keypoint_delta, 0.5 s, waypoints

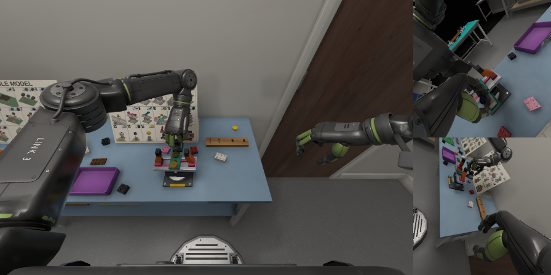R 306 361 243, 1 100 1, -77 0 64, 37, tips 15 21 124, 24 73 126, 6 73 125, -10 40 66, -21 39 60. L -115 434 363, 0 100 -2, 27 2 96, 29, tips 15 -25 125, 24 -68 126, 7 -69 125, -10 -41 61, -21 -40 55. Base. Head 0 49. Camera 1402, 0 75 66, 100 0 0

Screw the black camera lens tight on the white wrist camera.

R500500500t500500500i500500500m500500500r500500500l500500500 L499500499476499507523500496t500501500i500498500m500498500r500501505l500501504 B500500500 E500500
